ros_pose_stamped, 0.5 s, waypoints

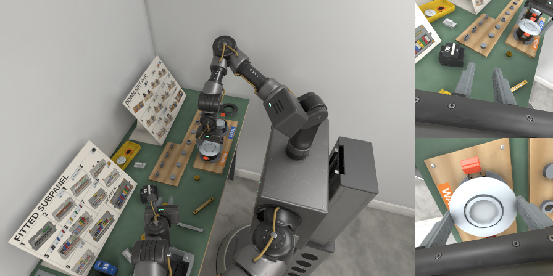R 393 -223 58, 0 0 -100, 100 1 0, 100. L 450 146 160, 30 -78 -54, -93 -36 0, 30. Base. Camera 148 536 1024, 21 -63 -75, -95 -30 -2
right_pose: {position: {x: 0.3932, y: -0.2225, z: 0.0577}, orientation: {x: -0.702, y: -0.712, z: -0.001, w: 0.000}}
right_gripper: {position: 0.1004}
left_pose: {position: {x: 0.4498, y: 0.1456, z: 0.1603}, orientation: {x: 0.725, y: -0.497, z: 0.394, w: 0.270}}
left_gripper: {position: 0.0299}
base: {forward: 0.0000, left: 0.0000, turn_left: 0.000}

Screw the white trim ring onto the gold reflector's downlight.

right_pose: {position: {x: 0.3933, y: -0.2225, z: 0.0539}, orientation: {x: -0.702, y: -0.712, z: -0.001, w: 0.000}}
right_gripper: {position: 0.1100}
left_pose: {position: {x: 0.4495, y: 0.1454, z: 0.1602}, orientation: {x: 0.725, y: -0.497, z: 0.394, w: 0.269}}
